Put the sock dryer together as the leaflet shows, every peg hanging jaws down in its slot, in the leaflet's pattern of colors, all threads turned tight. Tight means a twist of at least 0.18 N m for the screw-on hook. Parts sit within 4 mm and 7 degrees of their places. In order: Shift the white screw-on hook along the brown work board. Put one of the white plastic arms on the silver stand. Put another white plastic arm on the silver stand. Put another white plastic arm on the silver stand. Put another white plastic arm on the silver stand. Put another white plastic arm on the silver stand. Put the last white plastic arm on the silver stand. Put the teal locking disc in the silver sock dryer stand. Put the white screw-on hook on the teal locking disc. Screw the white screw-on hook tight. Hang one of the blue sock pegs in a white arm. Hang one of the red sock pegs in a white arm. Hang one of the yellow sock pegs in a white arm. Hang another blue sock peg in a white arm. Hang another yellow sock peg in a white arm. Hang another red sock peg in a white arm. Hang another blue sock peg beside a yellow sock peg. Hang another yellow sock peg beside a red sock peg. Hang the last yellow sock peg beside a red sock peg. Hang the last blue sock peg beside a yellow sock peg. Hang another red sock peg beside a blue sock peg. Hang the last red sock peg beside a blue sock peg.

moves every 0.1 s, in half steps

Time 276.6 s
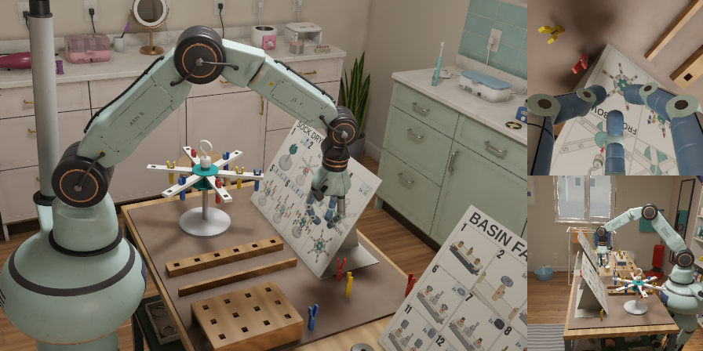C529 R552686529498600501448498585021t500482646i516509647m484509647e475585525

R565554410498544496500
R562552417498538496500
R545546438498528496500
R527536464498518496500
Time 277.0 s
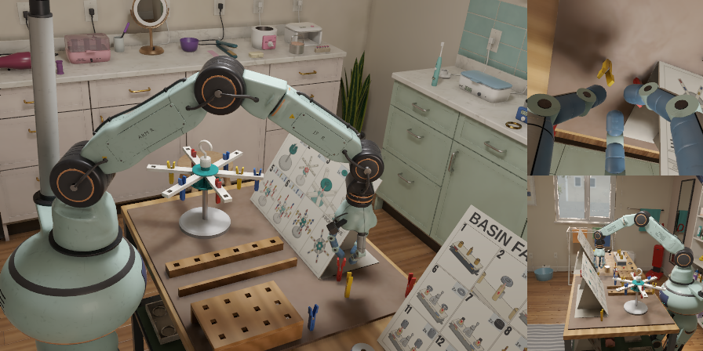C529 R565697512499600501475499597021t500482646i516509647m484509647e486597517

R513520485
hold
R500500500500500500500
hold
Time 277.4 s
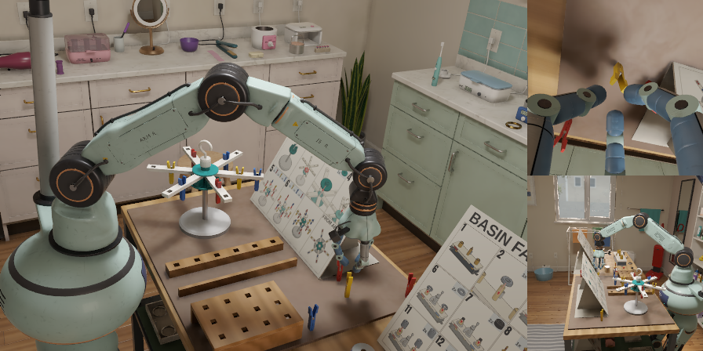C529 R566700510500600500478500598021t500482646i516509647m484509647e488599516

hold
R497524499498518501500
R497548499498532501500
R498554501500524500500
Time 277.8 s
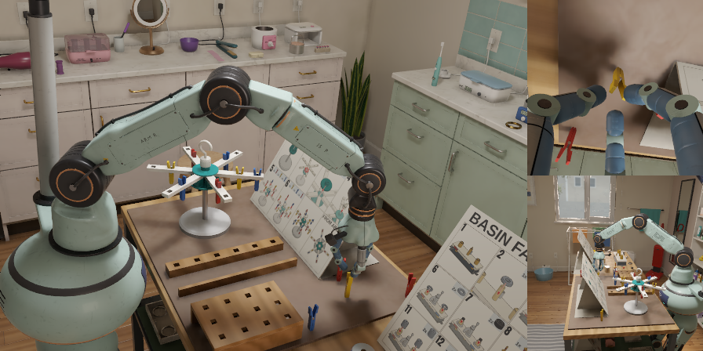C529 R566703509500600500487500599021t500482646i516509647m484509647e489601516

R500544500t500505500i495497499m505497499
R500524500499502498500
Rt500505500i495497500m505497500
Rt500505500i496498500m504498500
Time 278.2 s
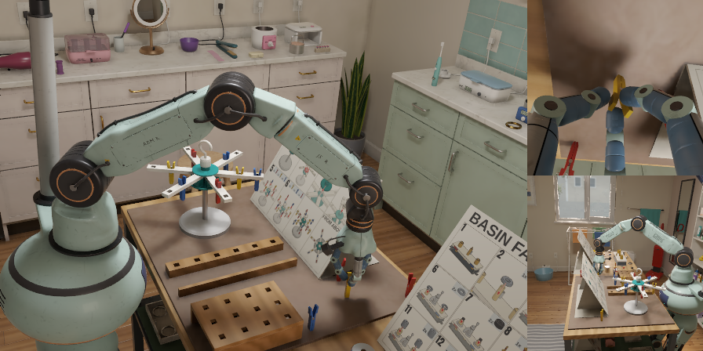C529 R566711510500600500494500600011t500487646i512506646m488507646e491604516

Rt500504500i496498500m504498500
R500502500t500505500i495498500m505497500
Rt500502499i496498498m504498498
Rt500503498i495498497m505497497
hold
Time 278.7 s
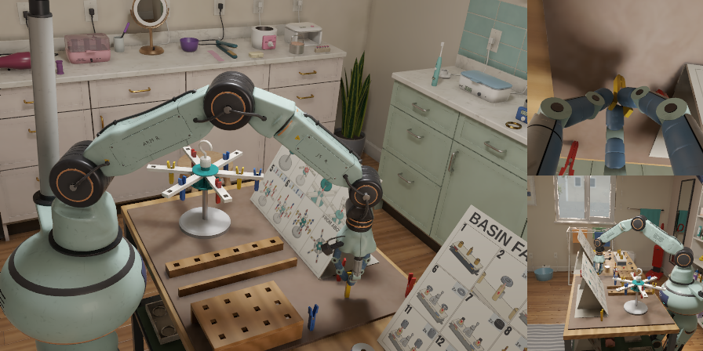C529 R566711510501600500494501600006t500489647i510505647m490505647e491603516

Rm504498497
hold
hold
R496476502
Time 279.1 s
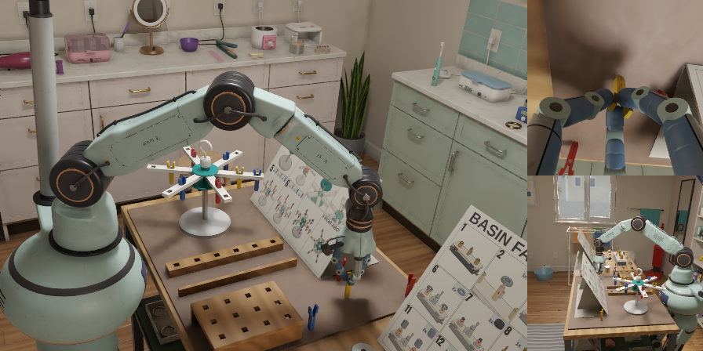C529 R566710510500600500494500600006t500489646i510505647m490505646e491604516

R493448508
R474420525
R454406545
R440404558501496502500
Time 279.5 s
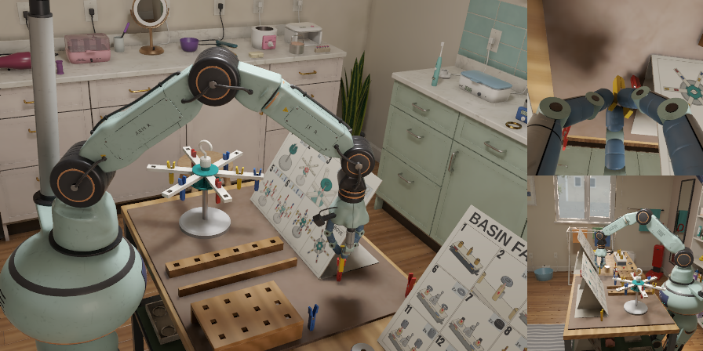C529 R559693516501600499494501600006t500489646i510506647m490505646e483592519

R432410563501494502500
R430416569501492502500
R427420572501490502500
R424424574501490502500
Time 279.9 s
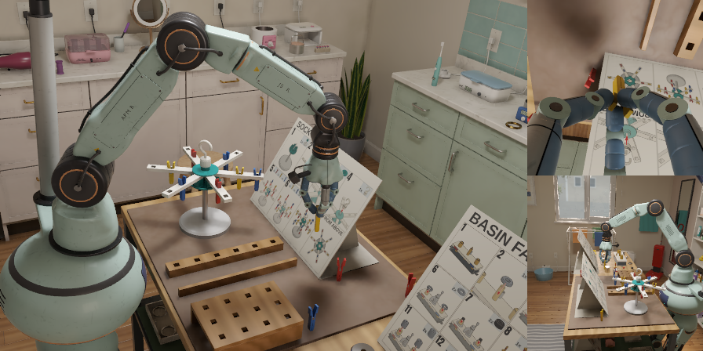C529 R543674532501600500487501599006t500489646i510506647m490505646e466576525

R422430575501490502500
R420436580501490502500
R414442582502488504500
R411450586502488504500
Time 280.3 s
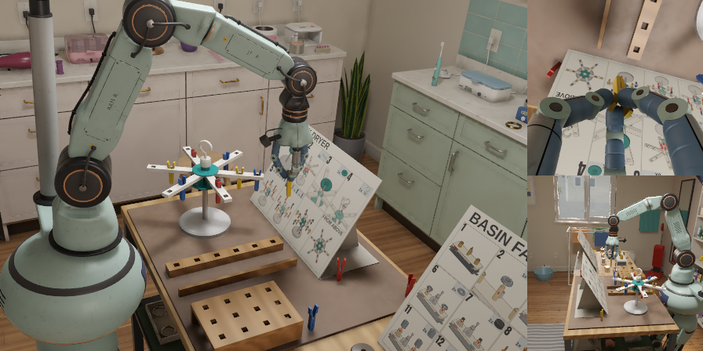C529 R525661549501600500480500598006t500489646i510506647m490505646e448567529

R411458586501488502500
R410466589501488502500
R409472589501488502500
R407482590502490504500
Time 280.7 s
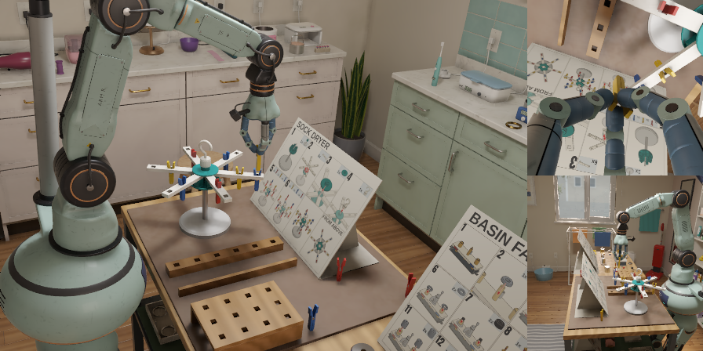C529 R508655565501600499472501596006t500489646i510506647m490505646e434562530

R405486591502490504500i497497498m505499498
R407492590501488502500
R408498592503488501500
R408502592503490503500
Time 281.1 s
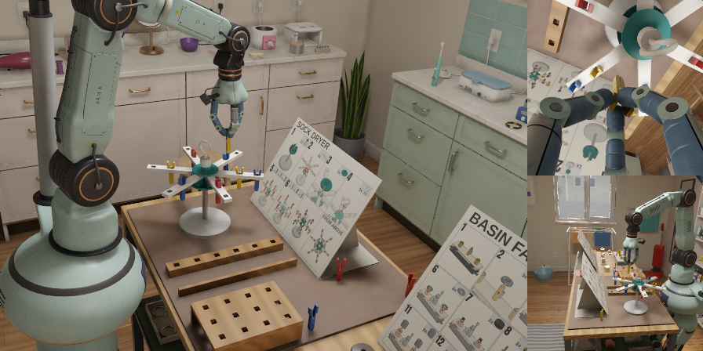C529 R485653588501600500463501593006t500489646i510505647m490506646e426560530

R406504593502492504500
R405508591501492502500
R407516590501492502500i495498497m503497498
R417528583
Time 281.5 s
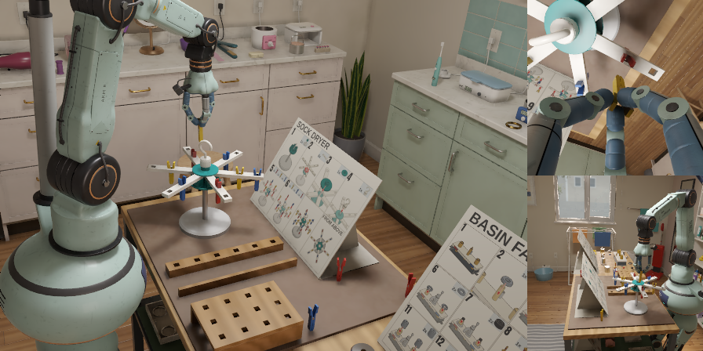C529 R465655607501600499458501591006t500489646i510505646m490506646e425561535

R429538571
R454542545
R480540520
R496526506
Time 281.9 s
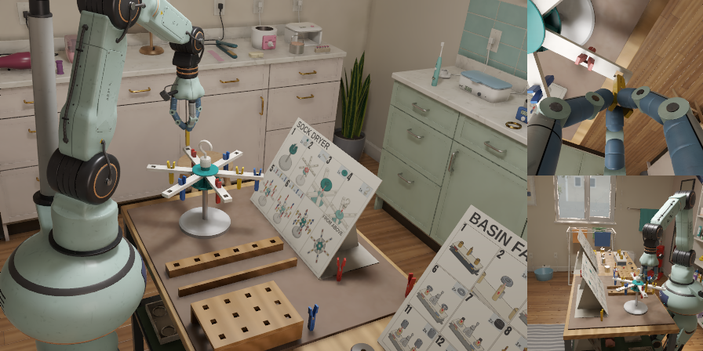C529 R457664615501600500458501591006t500489646i510505646m490505646e426563543

hold
R500502500
hold
hold
R500504500504496500500
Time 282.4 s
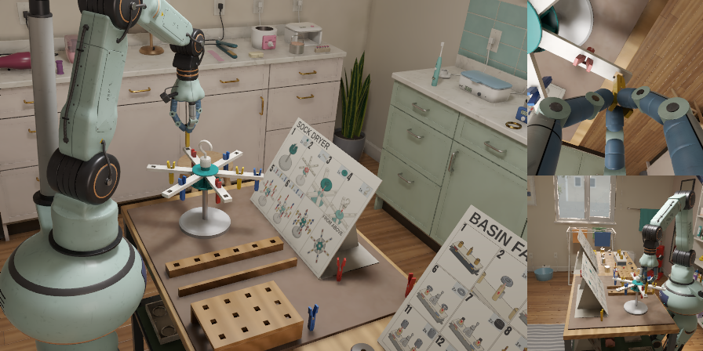C529 R457664615500600500458500591006t500489646i510505646m490505646e426563543

R500508500504492500500
R500508500502494499500
R501510502
R501514502
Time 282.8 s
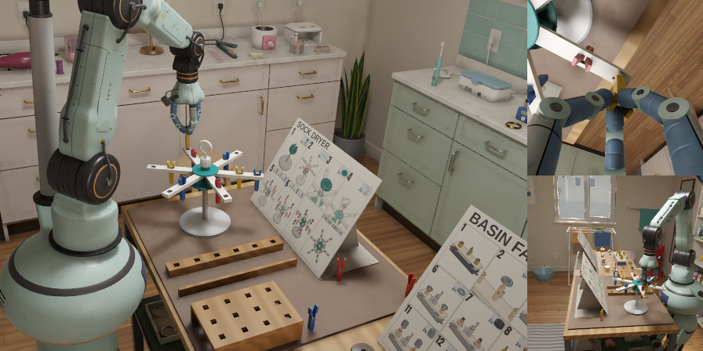C529 R457666615500600502455498589006t500489646i510505646m490505646e426563543

R500514500i496498498m504499498
R500508500
hold
hold
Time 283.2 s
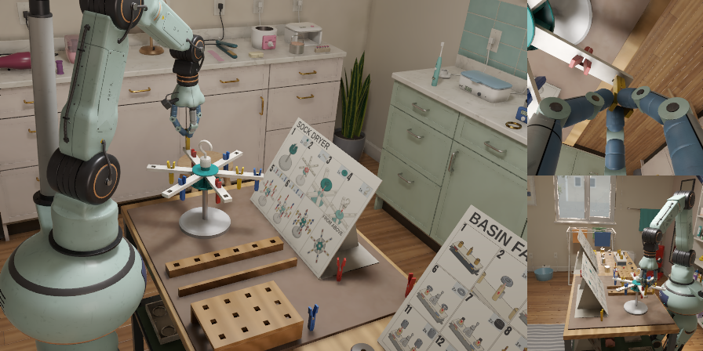C529 R457668615500600502455498589006t500490646i510505646m490506646e426563544

R502516499500498500500
R501532497
R500536500
R500532500
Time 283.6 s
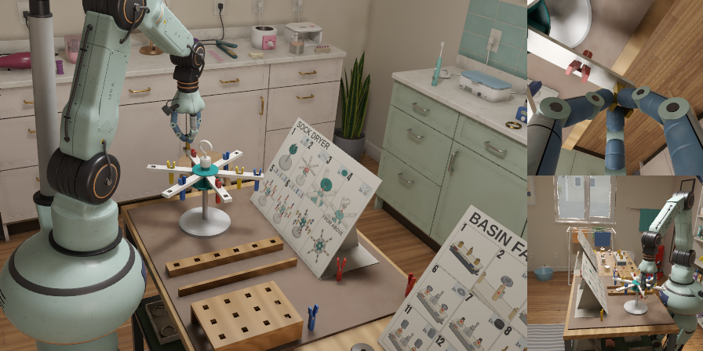C529 R457673615500600502454498589006t500490646i510505646m490506646e428564546

R500524500
R500516500t500502499i497498499m503498499
R500510500t500501500i499499500m501499500
R500506500t500499500i501501500m499501500
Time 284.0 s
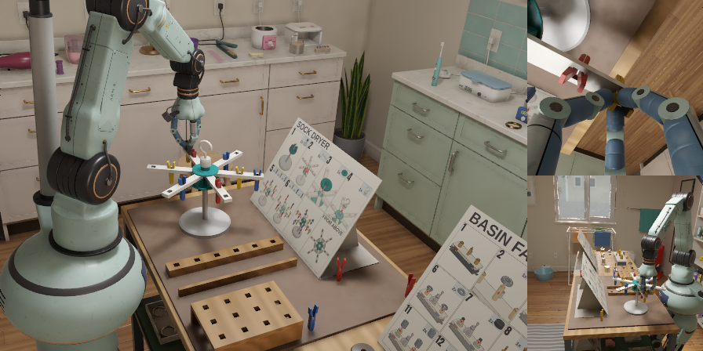C529 R457678615500600502454498589007t500489646i510506647m490506647e428565548

Rt500497500i503502500m497502500
Rt500495500i504502500m496502500
Rt500496500i503502500
Rt500497500m498501500
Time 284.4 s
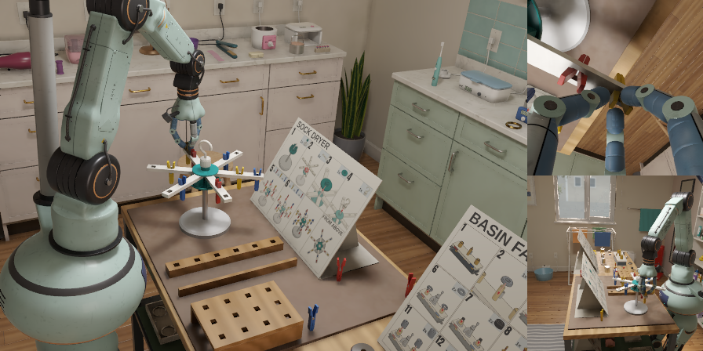C529 R457678615500600502454498589015t500485647i513508647m486508647e429565549

R500498500t500497500i502501500m498501500
R500480500i502501500
R505460502500504500500t500498500
R528456509498516501500
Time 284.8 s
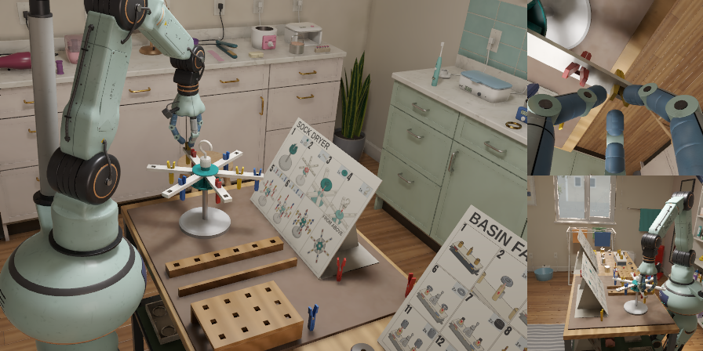C529 R457673616500600502455498589020t500482647i515509647m485509647e428564547

R556466521496532500500
R586486536493550499500
R606508546490564498500
R611536551489572496500
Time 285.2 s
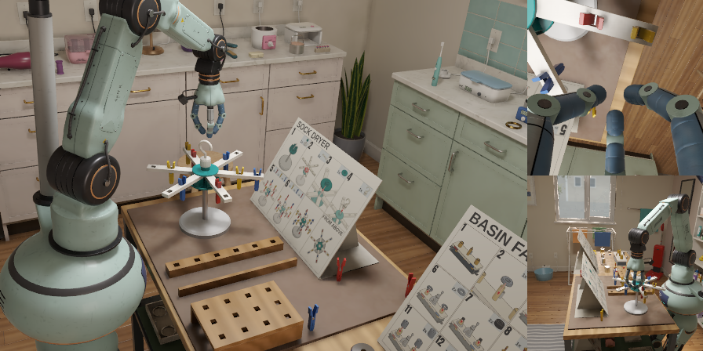C529 R475670622501600497489503599020t500482646i516509647m485509647e436570556

R604556550490576492500
R596570542491576489500
R591578536492576488500
R587584527492570488500
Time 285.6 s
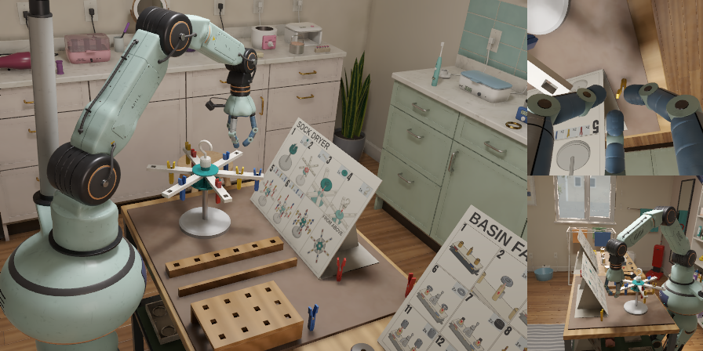C529 R496684631502599488545510589020t500482646i516509647m485509647e450587573

R577584520495558489500
R549570511498540490500
R524552505499526492500
R507528501500512496500
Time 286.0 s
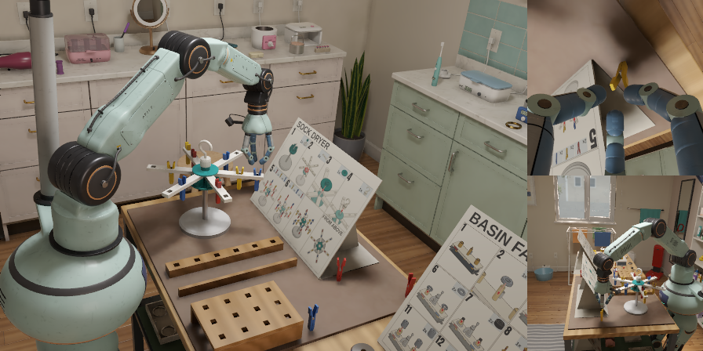C529 R508699634504598483572509568020t500482646i516509647m485509647e459601581

hold
hold
R500500500500500500500
hold
hold
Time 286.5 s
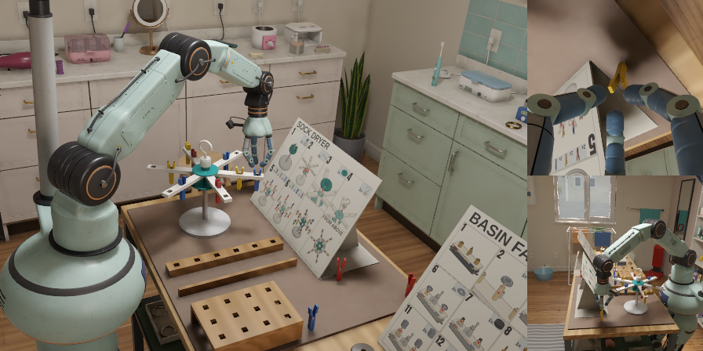C529 R508700634504598483574509567020t500482646i516509647m485509647e459601581

R489480509499482503500
R478460519499466507500
R481452517498458510500
R491456509498456510500
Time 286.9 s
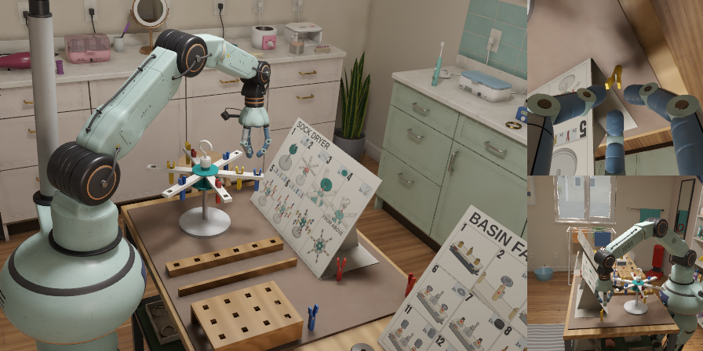C529 R505692637503598483554513583020t500482646i516509647m485509647e457599581

R506468495500458509500
R520486482500458509500
R523516479499456512500
R520542482499452512500
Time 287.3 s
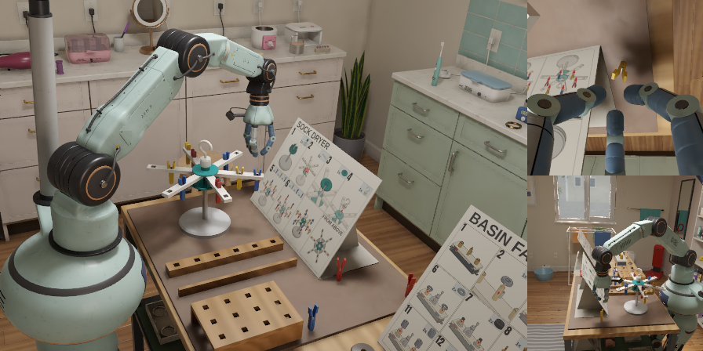C529 R509692634501599483522516596020t500482646i516509647m485509647e458599579

R513552490500456509500
R507544497501466506500
R502526499500482504500
hold
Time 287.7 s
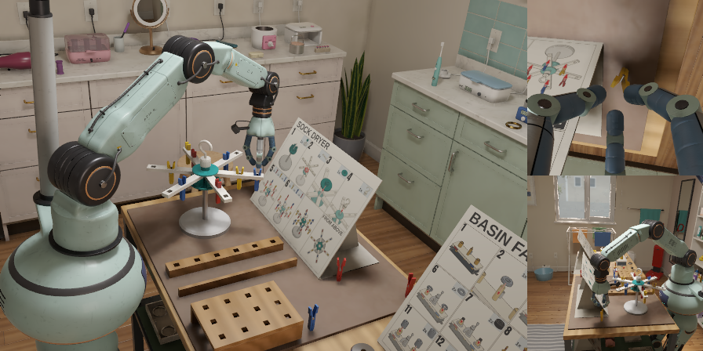C529 R510700633500599483501517599020t500482646i516509647m485509647e461603580

hold
hold
R500524496503496507500
R503548492504492514500
R504552494503494512500
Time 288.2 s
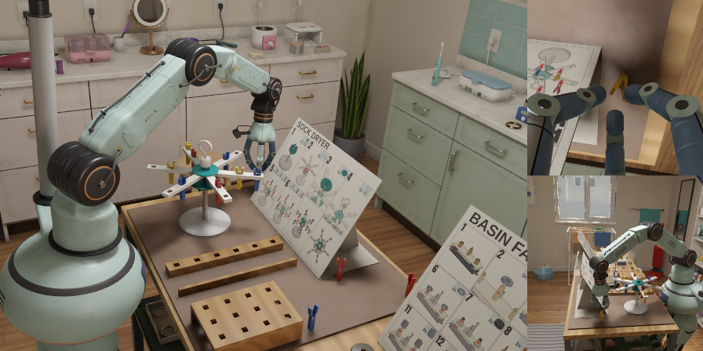C529 R510705632495599484497516599020t500482646i516509647m485509647e463606581

R501542497
R499526498
R499508498500500500500
R500500500
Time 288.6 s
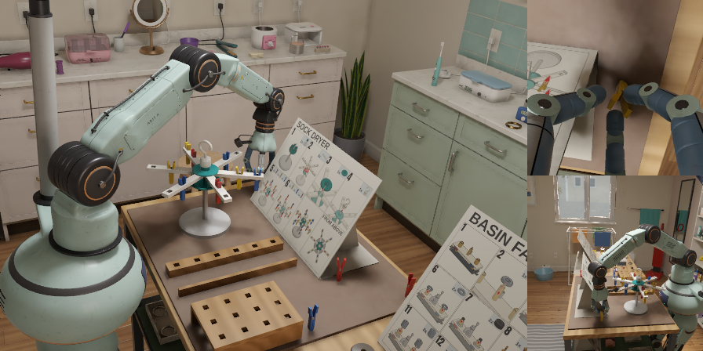C529 R510711631493599485496515599020t500482646i516509647m485509647e465609581

Rt500505500i495497500m505497500
hold
Rt500505500m505497500
Rt500505500i495497500m505497500
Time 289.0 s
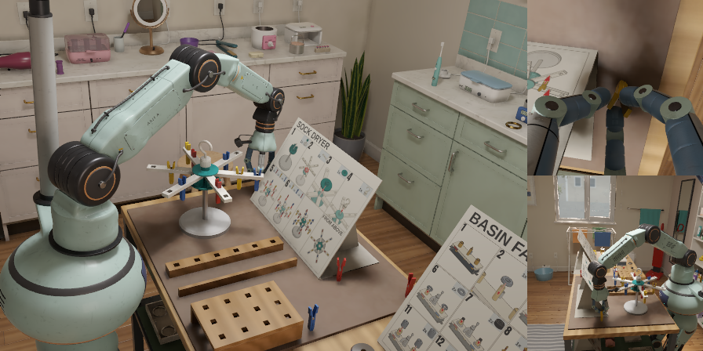C529 R510711632493599485496515599010t500487647i512506647m489506647e465609582

Rt500505500i495497500m505497500
Rt500505500i495497499m506497499
Rt500503498i495498497m505497497
Ri494497496m506497496
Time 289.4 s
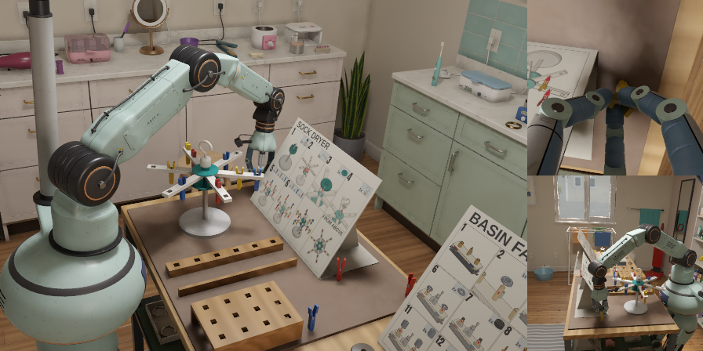C529 R510710632493599485496515599006t500489647i510505648m491505648e465609581

hold
Ri495498497m505498497
hold
hold
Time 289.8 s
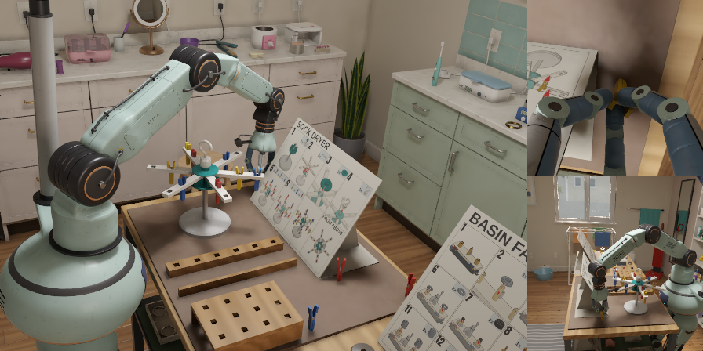C529 R510711632493599485496515599006t500489646i510505647m490505647e465609582

R500476500500498500500
R501446497
R503416483500494500500
R506398464503490501500
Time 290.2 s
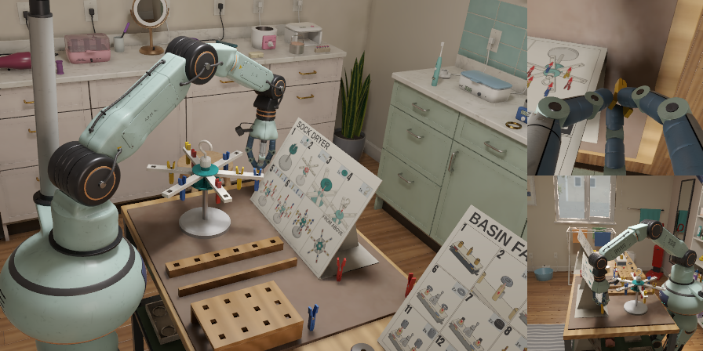C529 R511697629493599485492514599006t500489646i510505647m490505647e463603579

R500396441503488501500
R488404420501488502500
R475416410500488500500
R463422409500488500500
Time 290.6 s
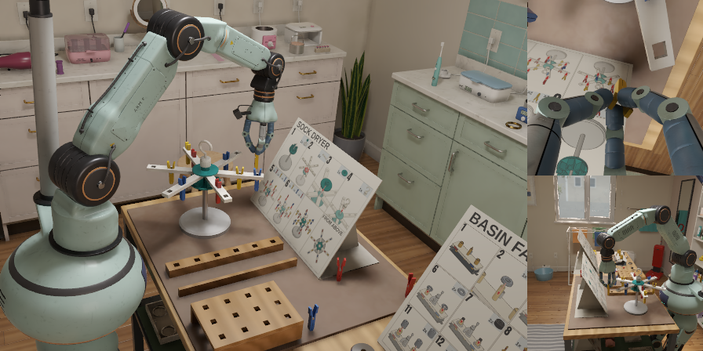C529 R507677612495599487483512598006t500489646i510505647m491505647e456584564

R454426407501486502500
R449430407501486502500
R448432405500486500500
R448436403500486500500
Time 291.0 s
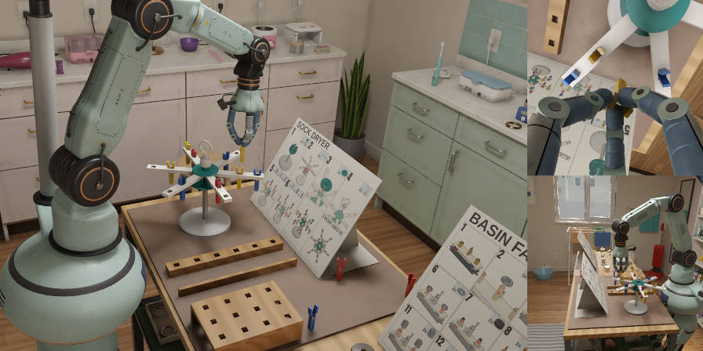C529 R496661591497599488473510596006t500489646i510505647m491505647e442568546

R450442400501486502500
R454452393501486502500
R464470387498486501500
R476490384498488501500
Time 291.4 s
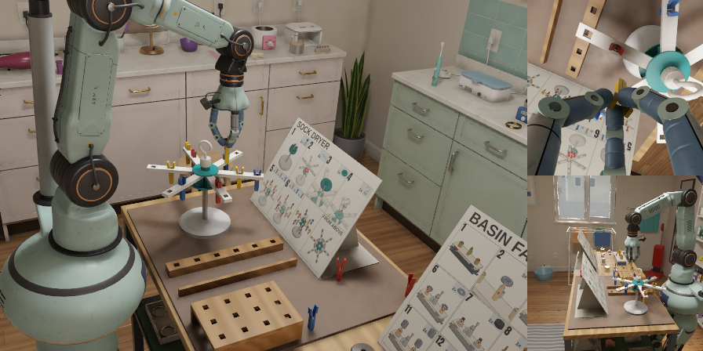C529 R488653570498599489464509593006t500489646i510505647m491505647e424560528

R495522392500490500500
R512548409500490500500
R516554442
R511546475498496501500
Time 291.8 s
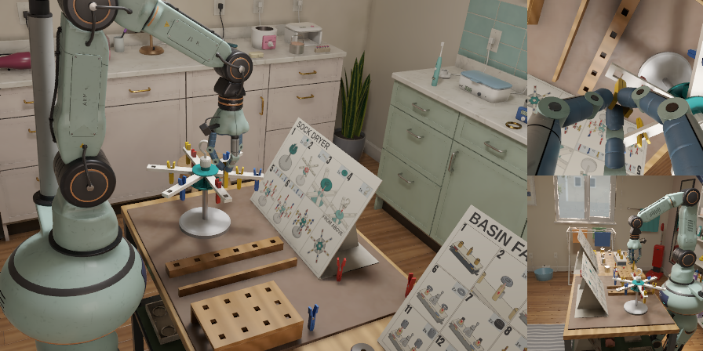C529 R488662551498599490458508590006t500489646i510505647m491505647e420559523

R504528494
hold
hold
hold
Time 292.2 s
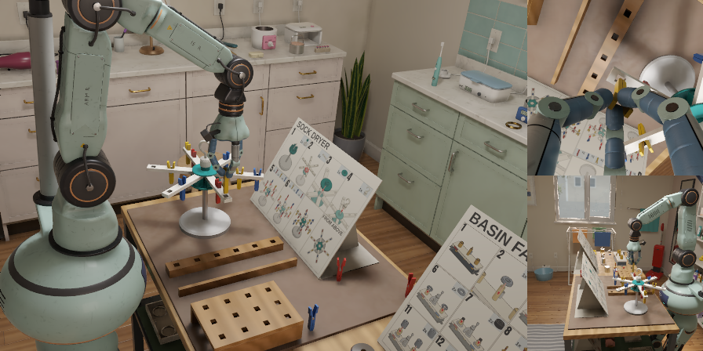C529 R489664550498599490457508590006t500489646i510505647m491505647e422559524

R502504499499498498500
R503508497501496497500
R501510497
R499510498
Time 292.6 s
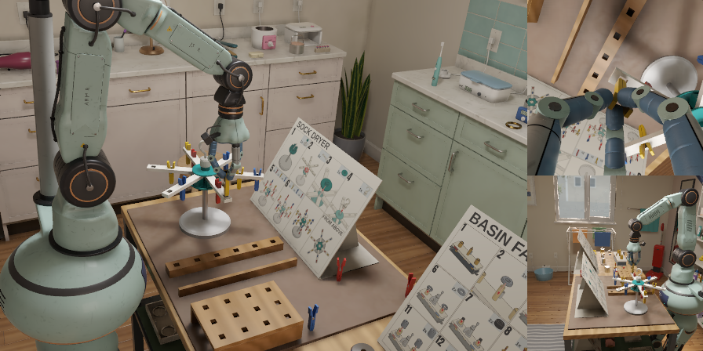C529 R489666550499600490455508589006t500489646i510505647m491505647e422559524

R500512500
R500512500
R500508500
hold
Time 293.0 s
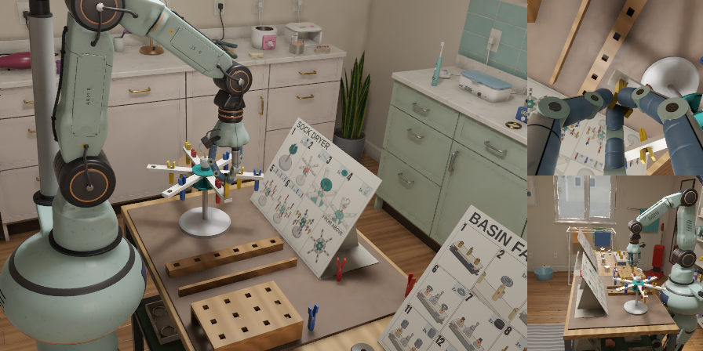C529 R489668550499600490455508589006t500489646i510505647m491505647e423559525

hold
R500518500502498499500
R498534501
R500540500
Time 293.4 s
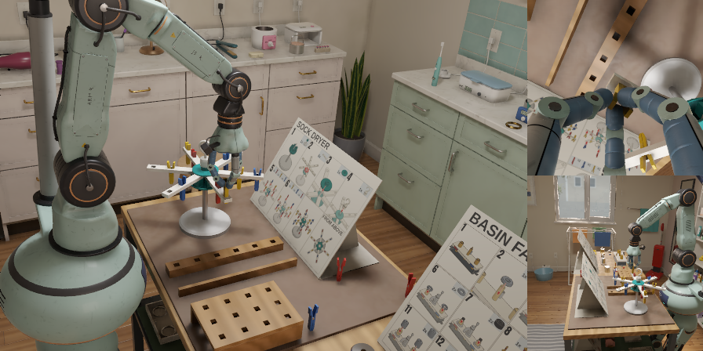C529 R489673550499600491454508589006t500489646i510505647m491505647e424559525

R500536500
R500526500
R500516500t500502499i497498498m504498498
R500510500t500501500i499499500m501499500
